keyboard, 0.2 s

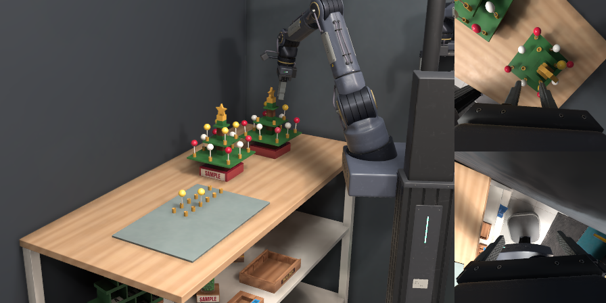R 770 602 2403, 0 100 0, 100 0 -8, 110. L 207 715 2525, -13 99 1, -1 -1 100, 37. Base. Camera 962, 0 35 94, 100 0 0

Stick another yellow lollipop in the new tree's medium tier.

L> a23 f6 s39
